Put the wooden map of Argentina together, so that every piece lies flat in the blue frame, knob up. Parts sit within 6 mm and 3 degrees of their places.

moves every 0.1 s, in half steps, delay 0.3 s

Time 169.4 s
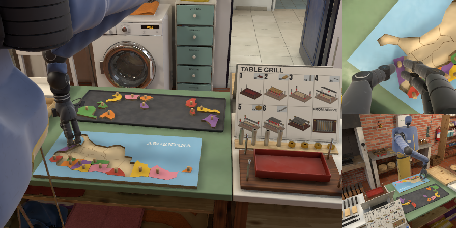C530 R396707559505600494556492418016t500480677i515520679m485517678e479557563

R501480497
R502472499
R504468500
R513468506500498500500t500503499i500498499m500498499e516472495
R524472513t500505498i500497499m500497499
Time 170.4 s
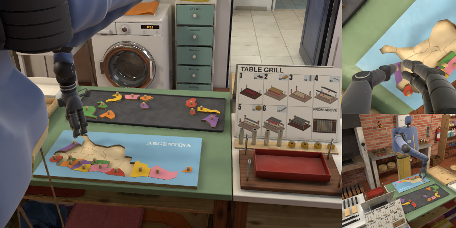C530 R407697564505600495559493420012t500483676i515517678m485517678e491549558

R614498558502490499500
R615496555503488501500
R615496555503488501500
R615496555503490501500e567516448
R613496556502490499500
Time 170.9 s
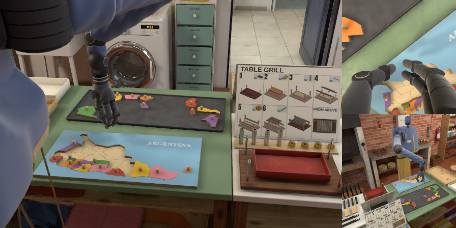C530 R438697579504600495567493426014t500481677i515518678m485517678e513547546

R617498556502488499500
R616496557502488499500
R612496554503490501500e540524462
R613496556503490501500
R615498552502488499500
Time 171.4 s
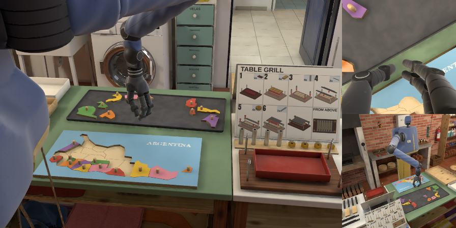C530 R470697595504600496575494434014t500481677i515518678m485517678e526547534

R613496556502488499500
R606498553502490499500
R599504548503490501500
R586508542504492500500
R569512533503494498500
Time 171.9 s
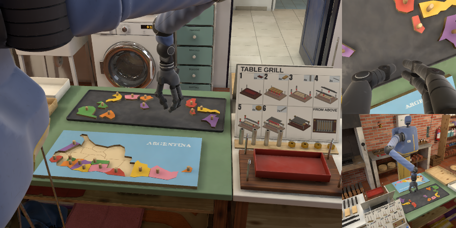C530 R501697610503600496581495442014t500481677i515518678m485517678e532549529

R551514523501494497500e480516517
R533512515e483522515
R518506510502498499500e493526504
R508504502e497526502
Re497522502
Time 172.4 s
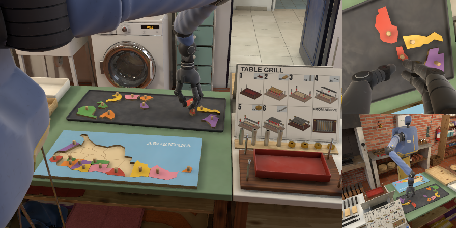C530 R519701619503600497585496447014t500481677i515518678m485517678e530553531

R499498498
hold
hold
hold
R500506496
